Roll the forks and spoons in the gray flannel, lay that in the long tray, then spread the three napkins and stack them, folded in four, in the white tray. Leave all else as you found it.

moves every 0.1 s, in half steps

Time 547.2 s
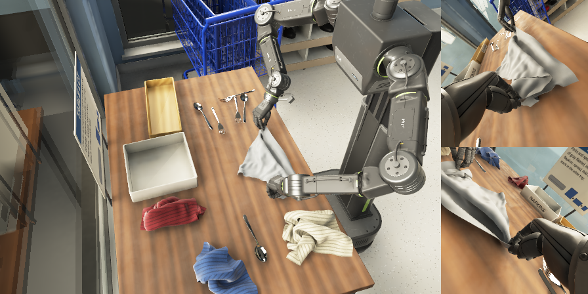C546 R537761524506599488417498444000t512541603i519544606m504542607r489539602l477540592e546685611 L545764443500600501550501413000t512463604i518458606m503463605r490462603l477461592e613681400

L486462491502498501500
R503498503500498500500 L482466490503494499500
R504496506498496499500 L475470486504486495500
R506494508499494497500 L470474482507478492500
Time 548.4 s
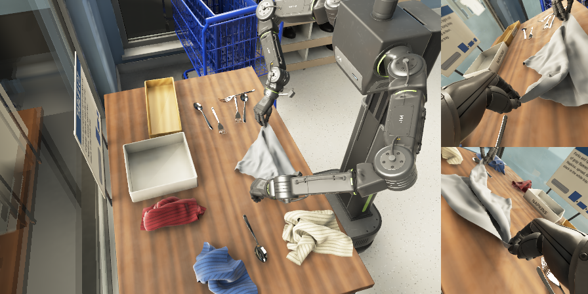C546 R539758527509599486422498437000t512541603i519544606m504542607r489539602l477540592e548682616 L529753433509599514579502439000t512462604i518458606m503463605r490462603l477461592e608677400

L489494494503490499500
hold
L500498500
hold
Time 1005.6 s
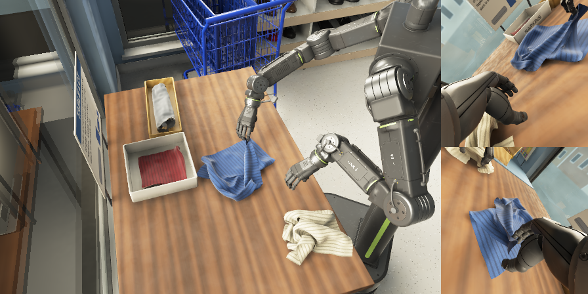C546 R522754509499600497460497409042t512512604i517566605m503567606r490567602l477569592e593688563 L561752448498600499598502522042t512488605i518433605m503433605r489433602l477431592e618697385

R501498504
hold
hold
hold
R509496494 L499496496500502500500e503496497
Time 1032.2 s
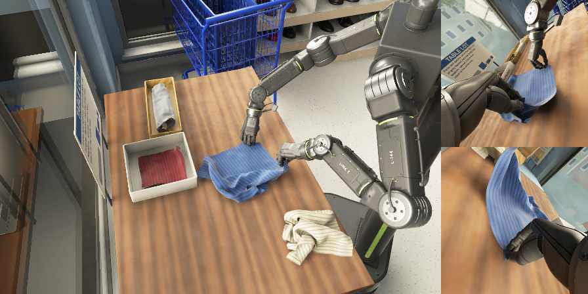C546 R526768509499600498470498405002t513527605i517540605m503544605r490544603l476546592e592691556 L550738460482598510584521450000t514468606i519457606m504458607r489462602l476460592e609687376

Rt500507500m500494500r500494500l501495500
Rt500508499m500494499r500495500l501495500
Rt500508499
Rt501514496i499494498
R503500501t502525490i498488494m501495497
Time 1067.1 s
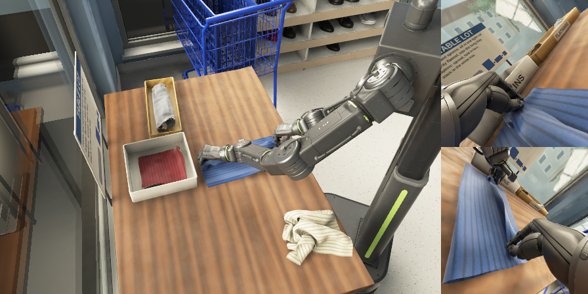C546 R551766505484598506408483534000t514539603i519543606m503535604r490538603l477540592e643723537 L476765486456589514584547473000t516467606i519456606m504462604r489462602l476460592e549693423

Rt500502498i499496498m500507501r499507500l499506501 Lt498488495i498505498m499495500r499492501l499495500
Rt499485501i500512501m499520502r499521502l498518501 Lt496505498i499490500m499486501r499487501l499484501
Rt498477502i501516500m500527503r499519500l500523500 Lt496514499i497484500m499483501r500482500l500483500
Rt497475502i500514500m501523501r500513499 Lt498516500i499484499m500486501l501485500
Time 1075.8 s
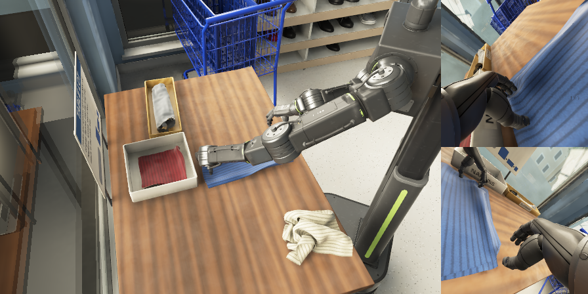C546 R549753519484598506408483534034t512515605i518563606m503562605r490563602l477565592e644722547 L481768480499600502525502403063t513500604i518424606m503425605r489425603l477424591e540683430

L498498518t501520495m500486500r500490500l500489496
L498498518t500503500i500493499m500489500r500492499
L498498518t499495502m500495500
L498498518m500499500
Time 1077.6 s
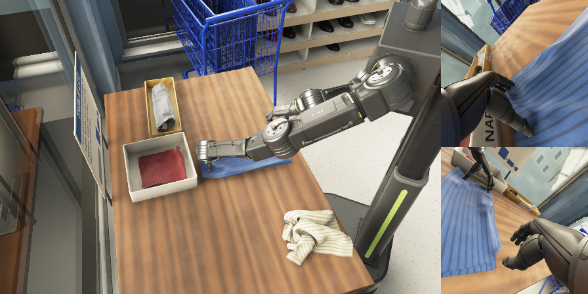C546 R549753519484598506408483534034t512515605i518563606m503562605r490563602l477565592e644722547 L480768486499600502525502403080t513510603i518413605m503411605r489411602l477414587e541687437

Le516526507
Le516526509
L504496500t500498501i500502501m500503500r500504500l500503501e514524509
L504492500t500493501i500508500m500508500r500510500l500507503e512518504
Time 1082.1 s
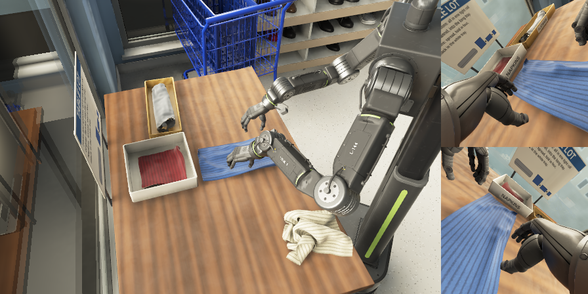C546 R525750513494599491401493485050t512508605i518570606m503570605r490571602l477572592e617712556 L513749467498600509596504473049t513492605i518429605m503430605r489429602l478430593e572692390

R453506484493470494500 L521524537506474498500
R458518482494474496500 L521528532504474499500
R465526482495478498500 L520532529504476499500
R467532481496482500500 L520534529503478501500
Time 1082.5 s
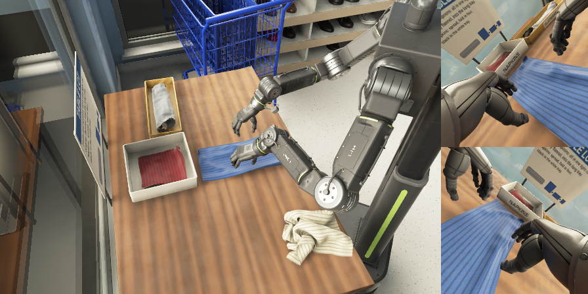C546 R518753509499599488405496470050t512508605i518570606m503570605r490571602l477572592e608707554 L516753473498599512599503488049t513492605i518429605m503430605r489429602l478430593e575701397

R468536480497482499500e454468475 L519532527504480500500
R476536482497486499500e453466480 L516532524503482501500
R481532486497488499500e457466485 L514530518503486501500
R489530494e471474488 L509528512
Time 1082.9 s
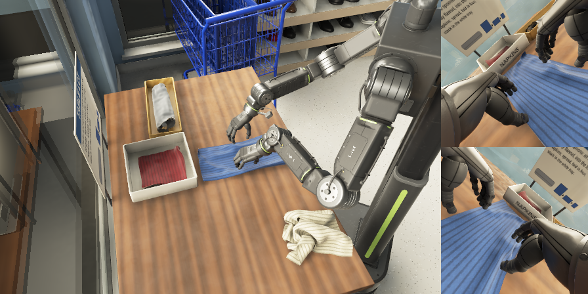C546 R513759506502599486408496461050t512508605i518570606m503570605r490571602l477572592e600701551 L519759476497599513600504499049t513492605i518429605m503430605r489429602l478430593e579707403

R495526498e480484488 L505526507
R501526502500500500500e487490490 L503526503500498500500
R503524501e490492491 L502526499
R503526501e489492489 L502526499
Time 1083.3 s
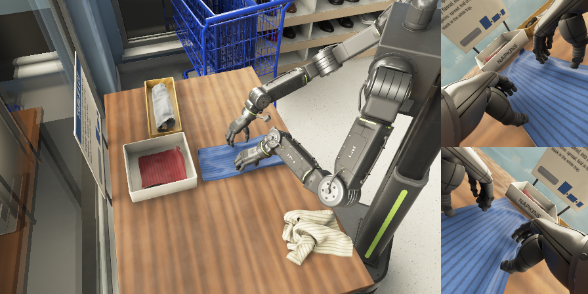C546 R512764506502599486408496460050t512508605i518570606m503570605r490571602l477572592e598699549 L519764477496599514600504501049t513492605i518429605m503430605r489429602l478430593e580709405

R503524501e490492487 L502524499
R503520501e491492488 L503522501
R503516501e492494490 L503516501
Re493496494 L503510501
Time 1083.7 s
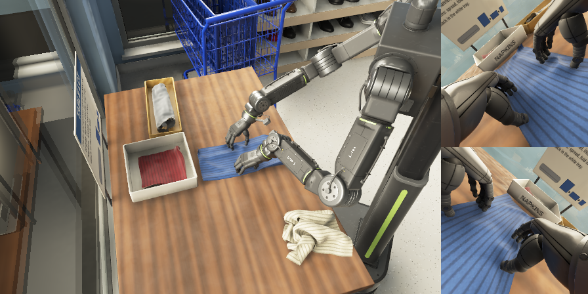C546 R512768506502599486408496460050t512508605i518570606m504570605r490571602l477572592e596698548 L519768477496599514600504501049t513492605i518429605m503430605r489429602l478430593e581710406

hold
hold
Lt500501500
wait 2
Rt500505500i500496500m500495500r500495500l500494500 Lt500495500i500505500m500505500r500505500l499499499
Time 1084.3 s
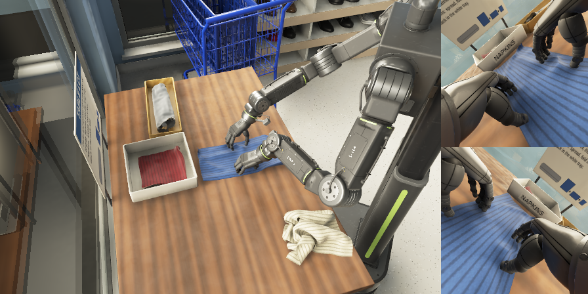C546 R512768506502599486408497460050t513508605i518570606m504570605r490571602l477572592e595698547 L519768477497599514600503501049t513492604i518429605m503430605r489429602l478430593e581710406

Ll499499499
Ri500496500m500495500r500495500l500495500 Li500505500m500505500r500505500l499499499
Ri500495500m500495500r500495500l500495500 Lt500495500i500505500m500505500r500505500l499498498
Rt500505500i500495500m500495500r500495500l500494500 Lt500495500i500505500m500505500r500505500
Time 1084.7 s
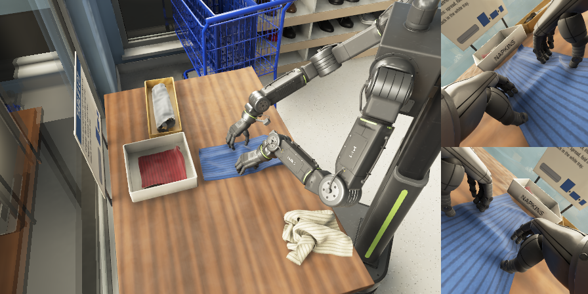C546 R512768506502599486408496460044t513509605i518565606m504565605r490565602l477566592e596698547 L519768477496599514600503501042t513490604i518435605m503435605r489435602l477431593e581710407

Rt500501500i500494500m500495500r500495500 Li500505500m500505500r500505500l500497498
Ri500494500m500495500r500495500l500495500 Lt500495500i500505500m500505500r500505500l500493499
Ri500494500m500495500r500495500l500495500 Lt500495500i500505500m500505500r500505500
Ri500493500m500495500r500495500l500495500 Lt500495500i500505500m500505500r500504500l500497500
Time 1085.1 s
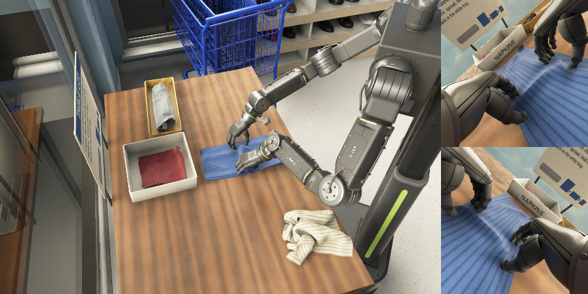C546 R512768506502599486408496460038t513508605i518558606m504560605r490559602l477559592e596698547 L519768477496599514600503501034t513487605i518442605m504440605r489441602l477424591e581710407

Ri500493500m500495500r500495500l500495500 Lt500495500i500505500m500505500r500504500
Ri500493500m500495500r500495500l500495500e497496503 L502502499t500495500i500505500m500505500r500504500
R504502500t500501500i500493500m500495500r500495500l500495500 Lt500495500i500505500m500505500r500504500
Ri500493500m500495500r500495500l500495500 Lt500494500i500506500m500505500r500504500
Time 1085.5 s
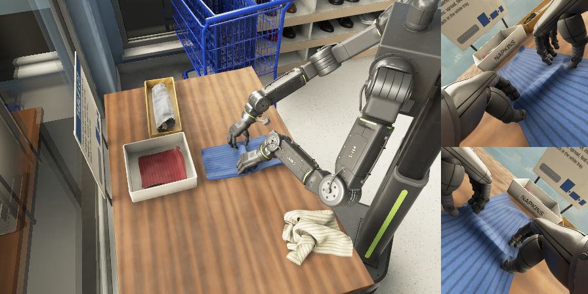C546 R512768506502599486408496460032t513508605i518550606m504555605r490553602l476552592e595697548 L519768477496599514600504501025t513484605i518448605m504445605r489446602l477424592e581710406

Ri500493499m500495500r500495500l500495500e496492506 L502500499t500494500i500506500m500505500r500504500
R504500500i500493499m500495500r500495500l501495500 Lt500494500i500506500m500505500r500504500
Ri500494499m500495500r500495500l501495500 Lt499494500i500506500m500505500r500505500
Ri500495499m500495500r500494500l500495500e495492504 Lt499494500i500506500m500506500r500505500
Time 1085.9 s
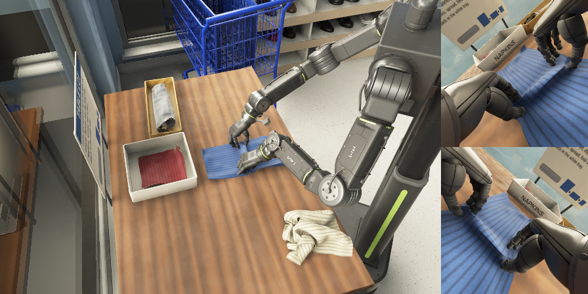C546 R512768506502599486408496460025t513508605i518542605m504550605r490547602l477546592e595696549 L519768477496599514600504501014t513479605i518454606m504450606r489451602l477425592e581710406

Rm499495500r500494500l500495500 Lt500494499i500507498r500505500
Rm499495500r500494500l500495500 Lt500493500i500506498m500506500r500505500
Rm500495500r500494499e493492505 Lt500494500m500506500r500505500
Rm500494500 Lt500494500m499506500r500505500
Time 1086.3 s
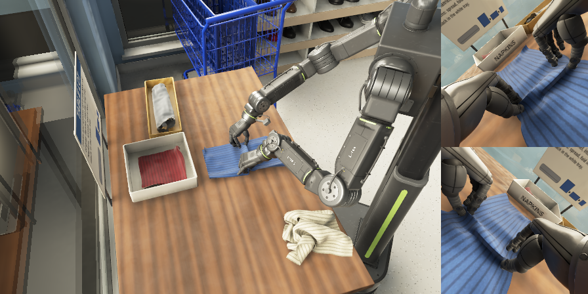C546 R512768506502599486408496460019t513509605i518538604m503544605r489540603l477540592e594695550 L519768477496599514600504501003t513474605i518461604m504456606r489457602l476425592e581710406

Rm500495500 Lt500492499m499506499r500505500
Rt500510500i500499500m500499500 Lt501489497i499505498m500503498r500503500
Rt501522497i499494497m500498498 Lt502478492i498511495m501505497l501501500
Rt502532492i498489494m501494496 Lt503469485i497516492m501507495
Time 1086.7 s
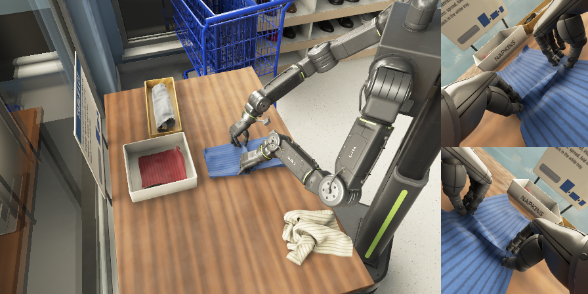C546 R512768506502599486408496460010t513516605i518536603m503541605r490538602l477540592e593694550 L519768477496599514600504501000t513472605i518460605m503459605r489462602l477425592e581710406

Rt503535488i498487493m501491495 L502500499t504467484i497517491m501508495l500501500
Rt502527490m501491496 Ll500501500
Ll500502500
Rt502525489i498488493m501492497
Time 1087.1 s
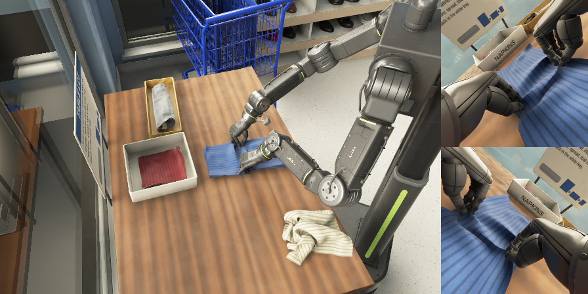C546 R512768506502599486408496460000t514526603i517535603m503537604r490538602l477540592e593694550 L519768477496599514600504501000t513471605i518459605m504459605r489462602l477427592e581710406

Rt502526489
Rt502525490i498489494m502494497 Lt503470485i497517491l500501500
Rt502524491i498489494 Lt503471486m500507496
R505498502t502523491 L502498499i497516492l500501500
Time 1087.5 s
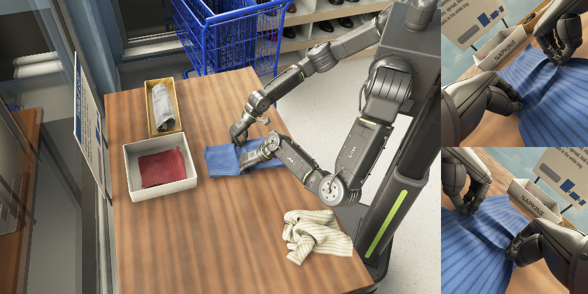C546 R512768506502599486408496460000t514527604i518536603m503537605r490538602l477540592e593694550 L519768477496599514600504501000t513470605i518459605m505459605r489462602l477429592e581710406

R503496503i498489494 L502496499t503472487l500501500
R503496501
R503494501t501522491 L503494501t502473488m498507497l500501500
R503492501 L503492501
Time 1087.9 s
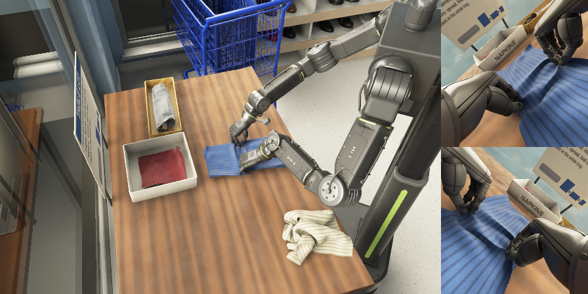C546 R512767506502599486408496460000t514527604i517537604m503537605r490538602l477540592e593694551 L519767477496599513600504501000t513470605i519459605m504459605r489462602l477430592e581710406

R503488501 L503488501l500501500
R503484501m502495497 L503484501
R503478501i498489494 L503478501
R503474501t501521492 L500476500l500501500
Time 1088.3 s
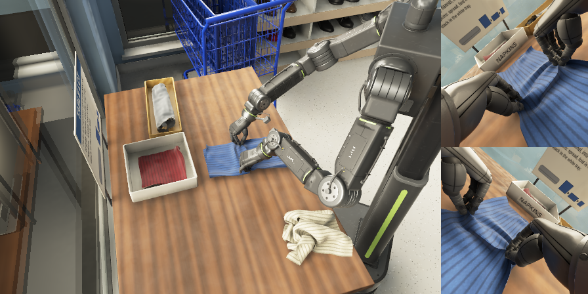C546 R512765506502599486408496460000t514527604i518537604m504538605r490538602l477540592e593694552 L519765477496599513600504501000t513470605i519459605m503459605r489462602l477431592e580709406

R503472501 L500474500e488490492
R502472499 L500472500
R502472499m500493496 L503472501l500501500
R503474501 L503472501
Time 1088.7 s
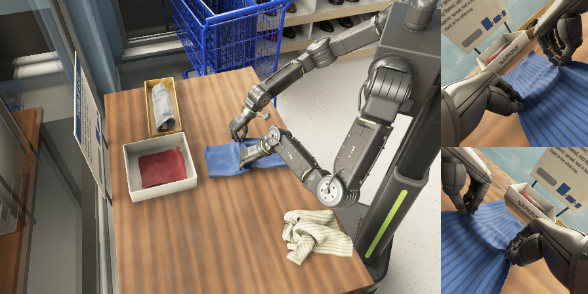C546 R511760506502599486408496460000t514528604i518537604m503537605r490538602l477540592e593692555 L519760477496599513600504501000t513470605i519459605m503459605r489462602l477432592e579708404

R503472501 L501474502
R503474501 L500474500l500501500
R503476501m502495497 L500476500
R502480499 L502480499
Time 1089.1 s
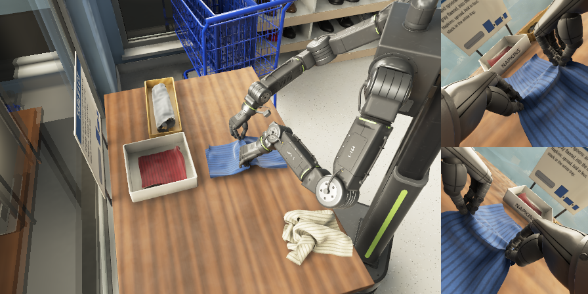C546 R511756506502599486408496460000t514528604i518537604m504537605r490538602l477540592e593691557 L519756477496599514600504501000t513470605i519459605m503459605r489462602l477433592e578707403

R503486501 Ll500501500
Rm500494496 Lt503473488
hold
Ll500501500
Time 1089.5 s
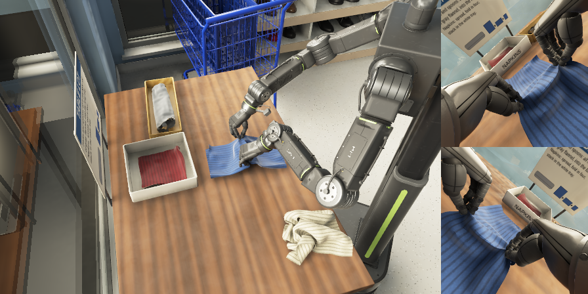C546 R511755506502599486408496460000t514528604i518537604m504537605r490538602l477540592e593691558 L519755477496599514600504501000t513470605i519459605m503459605r489462602l477434592e578707403

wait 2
R503494501 L503492501l500501500
R503486501499500503500t501520492i498489495 L503486501501500502500t502474489i497515493
R503474501 L500474500500500504500t502475489
R503466501498500505500t501519493 L502466499500500506500l500501500
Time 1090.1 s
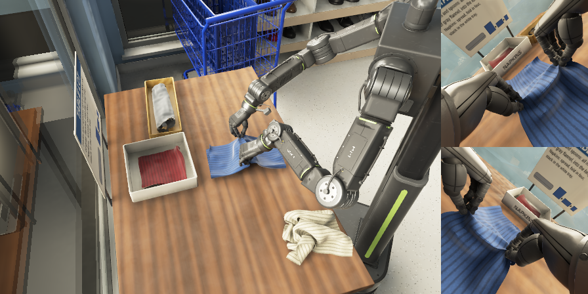C546 R511754506501599485408495460000t514528604i517537604m504537605r490538602l477540592e593691559 L518754477495599514600504501000t513471605i518459605m503460605r489462602l477435592e578706403

R501460502498500505500 L502460499500500506500i498514493
R501460502498500505500i499490495m501495497 L502460499500500506500m501506497
R501458502498500505500e497484520 L502458499500500506500t503475490l500501500
R501458502498500505500t501518493 L502458499499500507500t503476490
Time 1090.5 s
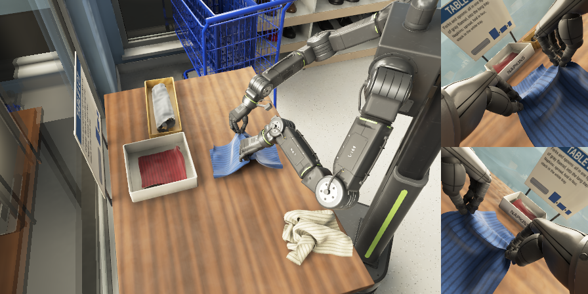C546 R511747506498599484409492460000t515527604i517537604m506538605r490538602l477540592e594689563 L518747477492599514600508501000t513470605i517458605m504460605r489462602l477436592e577705402

R501458502496500506500 L502458499
R503458501496500506500 L500458500499500507500l500501500
R503458501499500507500 L502458499
R501456502499500507500 L502458499500500506500e486488493
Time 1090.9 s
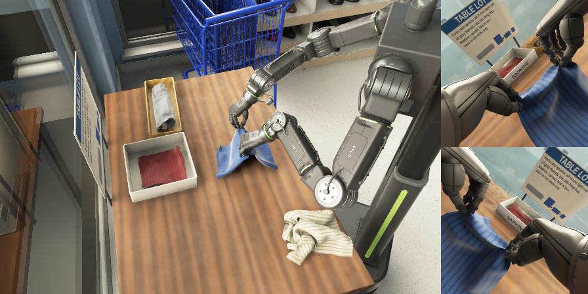C546 R511740506495598483409488461000t515527604i518537604m506538605r490538602l477540592e594687566 L518740477488598513599512501000t513470605i517458605m504460605r489462602l477437592e576704401

R500454500499500507500 L502454499500502506500l500501500
R498450501497500508500 L497452499499502509500
R497448499495500509500 L497444503500502511500e502504506
R496444501496500510500 L496440506501502513500l500501500e568566557
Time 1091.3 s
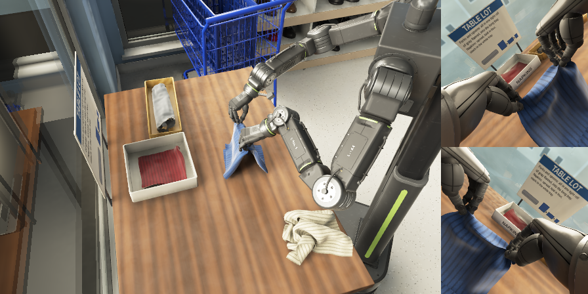C546 R510733506491598481409484461000t515527604i518537604m506538605r490538602l477540592e594686569 L517733477484598513599516500000t513470605i517458605m504460605r489462602l476438592e574702400

R496442500494500511500 L496440501501500513500e617604604
R496440500494498511500 L495444493500500511500e629608630
R496442500494498511500 L496446489498498512500l501501500e602578627
R494442500496500510500 L494446490499498513500e573552617
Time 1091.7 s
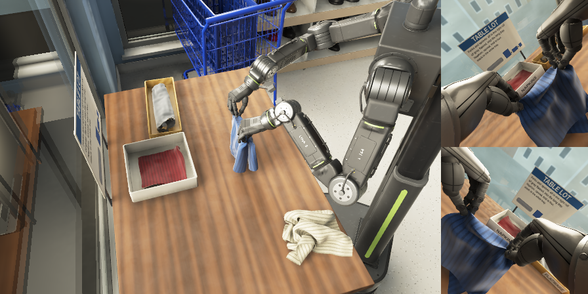C546 R508723505485596478411477461000t515527604i518537604m506538605r490538602l477540592e594683571 L516723477478597515598522499000t513470605i517458605m504459605r489462602l477439592e592718417

R493442499496500510500 L493446494499498513500l500501500e553534610
R493442499496500510500 L493444494499500513500e540524605
R493442499496500512500 L494442496499500513500l500501500e527516601
R495442498494500513500 L497442497499500513500e519510598
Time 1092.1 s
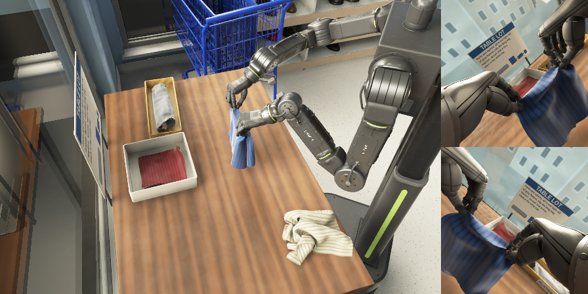C546 R507713505479595476412471462000t515527604i518537604m506538605r490538602l477540592e594681573 L514713476471595514596529500000t513470605i517458605m504460605r489462602l477440592e600723434

R496442500494500511500 L497442497499500513500l500501500e512504596
R496444500496500510500 L495446498499500513500e508498591
R494452500497500508500 L497454497l500501500e504494574
R496464500498500507500 L497466497498500507500l500501500e501494556
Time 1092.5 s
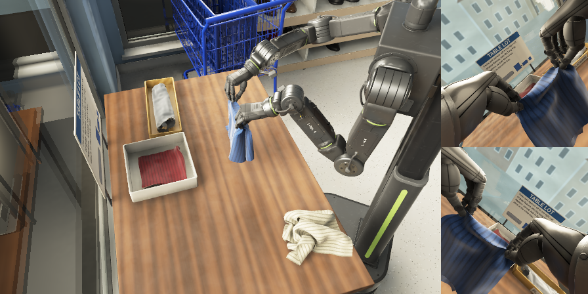C546 R505704505473593473414465463000t515527604i518537604m506538605r490538602l477540592e593679574 L512705475465593514593535499000t513470605i517458605m504460605r489462602l477441592e602723449

R499480498498500505500 L499478498500500504500e500494532
R502490499 Ll500501500e500498515
Ll500501500
L504498499
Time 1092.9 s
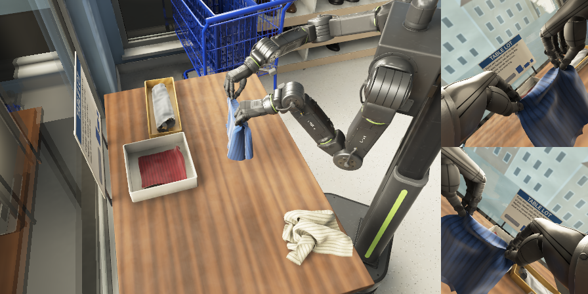C546 R505702505471592473415462463000t515527604i518537604m506538605r490538602l477540592e593678574 L512702475463592514593537499000t513470605i517458605m504460605r489462602l477442592e602722453

Ll500501500
Ll500502500
hold
hold
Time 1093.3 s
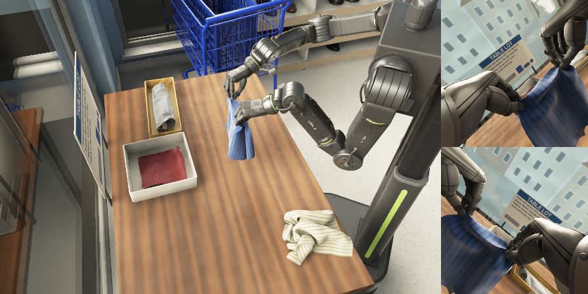C546 R505702505471592472415462463000t515527604i518537604m506538605r490538602l477540592e593678574 L512702475463592514593537499000t513470605i517458605m504460605r489462602l476444592e602722453

Ll501502500
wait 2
Ll500501500
hold
Ll500501500 B501500501
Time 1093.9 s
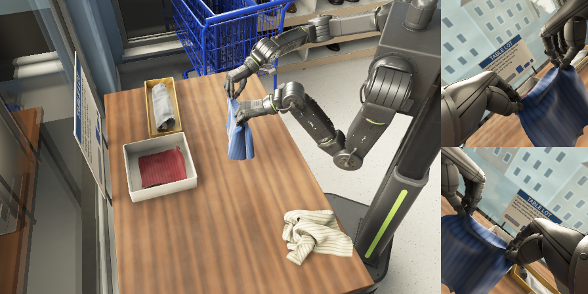C546 R505702505471592472415462463000t515527604i518537604m506538605r490538602l477540592e593679574 L512702475463592514593537499000t513470605i517458605m504460605r489462602l477446592e602722453

Ll500501500 B504497508
B509493521
Ll500502500 B515489535
B520486547
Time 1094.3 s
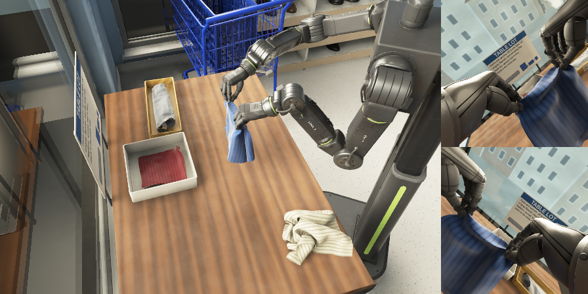C546 R501702499473592471418462457000t515527604i518537604m506538605r490538602l477540592e586678575 L510702470462592512593537506000t513470605i517458605m504460605r489462602l477447592e601722455

B525483557
Ll500502500 B529480567
B533478574
B535477578
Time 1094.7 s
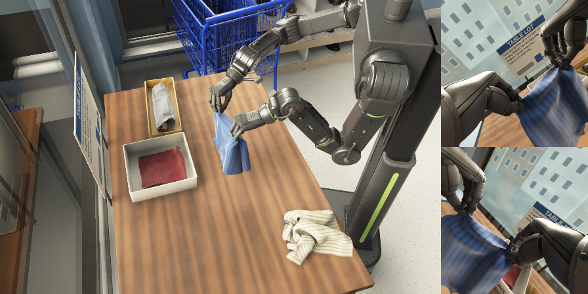C546 R492702484480592466428462442000t514527604i518537604m506538605r490538602l477540592e563678575 L507702457461592504590537524000t513470605i517458605m504460605r489462602l476449592e599722459

Ll501502499 B536477580
B535477579
B534478576
B531479571
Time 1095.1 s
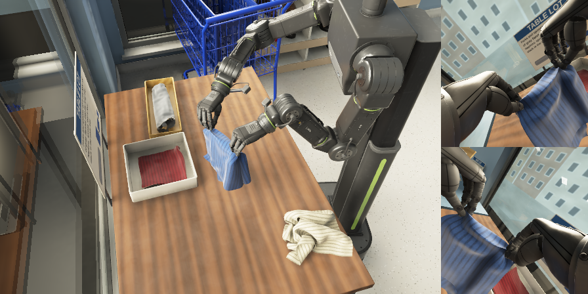C546 R486702464488592462442462427000t514527604i518537604m506538605r490538602l477540592e535678568 L506702441461592495582537543000t513470605i517459605m504460605r489462602l477450591e596722463

B528481563
B523484553
Ll500499500 B518487542
B513491529
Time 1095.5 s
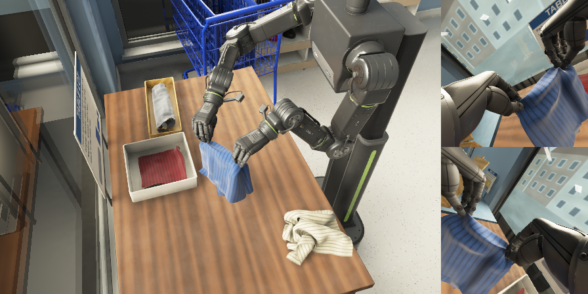C546 R484702451493592461453462420000t514527604i518537604m506538605r490538602l477540592e516679560 L508702431462592490575537554000t513470605i517459605m504460605r489462602l477450591e594722466

B507495515
hold
hold
hold
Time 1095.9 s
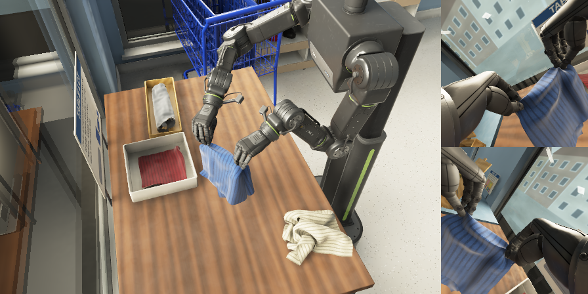C546 R485702449494592461455462419000t514527604i518537604m506538605r490538602l477540592e513679558 L508702430462592489574537555000t513470605i517459605m504460605r489462602l476449591e593722467

hold
hold
hold
hold
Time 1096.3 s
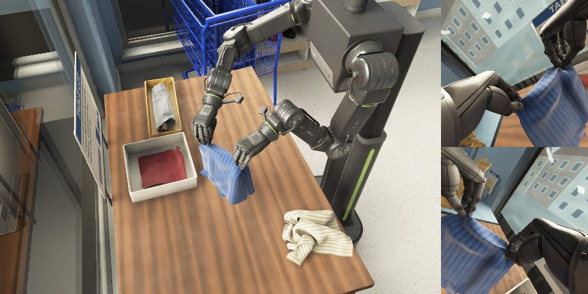C546 R484702449494592461455462419000t514527604i518537604m506538605r490538602l477540592e513678558 L508702430462592489574537555000t513470605i517459605m504460605r489462602l476449591e593722467

hold
hold
hold
hold
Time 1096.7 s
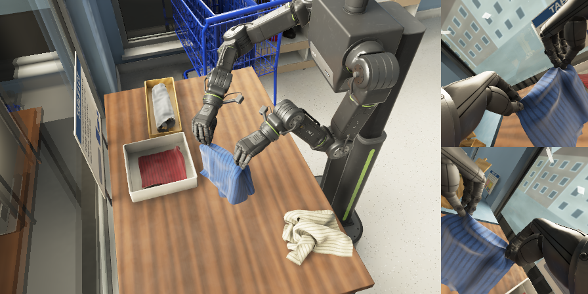C546 R484702449494592461455462419000t514527604i518537604m506538605r490538602l477540592e513679558 L508702430462592489574537555000t513470605i517459605m504460605r489462602l476449591e593722467

hold
hold
hold
hold
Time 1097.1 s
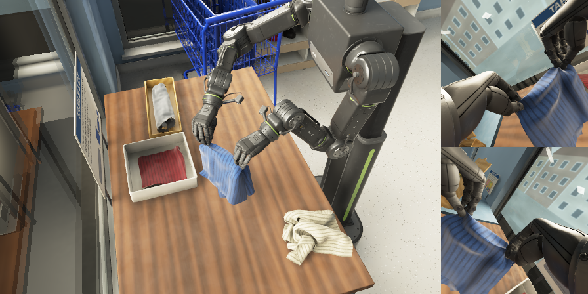C546 R484702449494592461455462419000t514527604i518537604m506538605r490538602l477540592e513679558 L508702430462592489574537555000t513470605i517459605m504460605r489462602l476449591e593722467

hold
hold
hold
hold
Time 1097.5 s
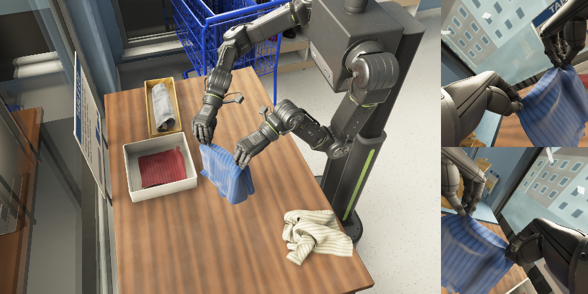C546 R484702449494592461455462419000t514527604i518537604m506538605r490538602l477540592e513679558 L508702430462592489574537555000t513470605i517459605m504460605r489462602l476449591e593722467

hold
hold
hold
hold
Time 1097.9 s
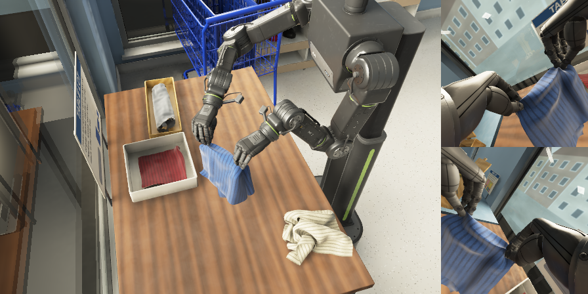C546 R484702449494592461455462419000t514527604i518537604m506538605r490538602l477540592e513679558 L508702430462592489574537555000t513470605i517459605m504460605r489462602l476449591e593722467

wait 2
R502500507498502499500 L500496506499502502500e503500490
R502500515497504497500 L497494512498506501500e505502481
R501502527495506495500 L492492521496510505500e510504465
R501504535494508492500 L489490526496514507500e513504454
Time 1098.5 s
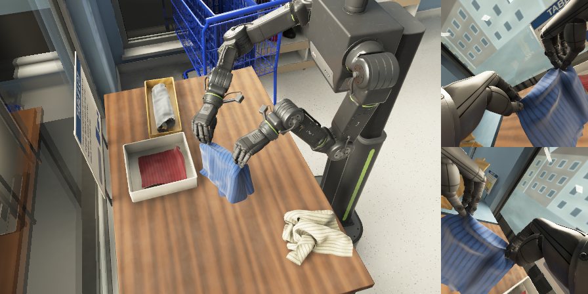C546 R484702451494591459453462421000t514527604i518537604m506538605r490538602l477540592e513680560 L507701431461591489575538553000t513470605i517459605m504459605r489462602l476449591e594722464

R498506543494510492500 L485490531496516507500e515502444
R498506545492512490500 L485488533494516507500e513500439
R498506545492512490500 L484488535494518507500e511496439
R498508545492512490500 L484488535493518509500e507496438
